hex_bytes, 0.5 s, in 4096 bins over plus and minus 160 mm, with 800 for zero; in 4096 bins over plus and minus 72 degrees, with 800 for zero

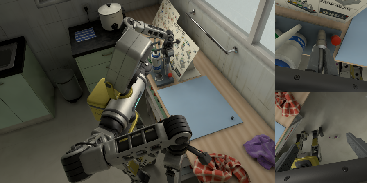R 46 679 287, 0 100 0, -37 0 -93, 110. L 99 992 1182, -6 100 -2, 30 0 -95, 11. Base. Camera 1158, -9 74 67, 99 12 0

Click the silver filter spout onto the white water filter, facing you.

8008008008008008000008018007FA8017F77FE9D0800800800
